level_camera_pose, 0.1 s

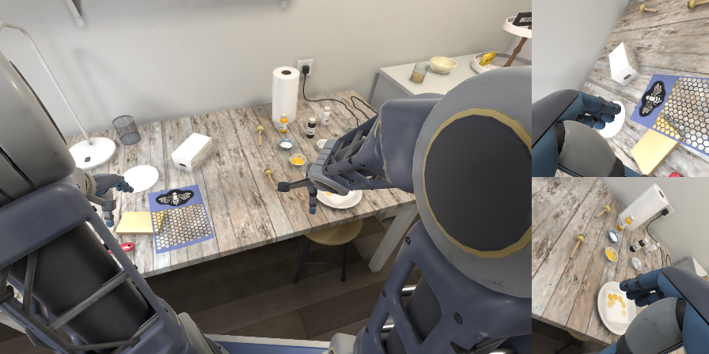R 108 501 430, 0 100 0, 5 0 100, 81, tips 13 -10 103, 18 89 104, 3 90 105, -11 90 102. L -340 508 400, 0 100 0, -6 0 -100, 81, tips 13 10 103, 18 -89 104, 3 -89 105, -11 -90 102. Camera 1507, 0 72 69, 100 0 0
R527625357500600500505500600081t500500500i500500500m500500500r500500500 L415627350500600500494500400081t500500500i500500500m500500500r500500500

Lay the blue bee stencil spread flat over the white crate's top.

R527626357500600500505500600081 L415628350500600500494500400081
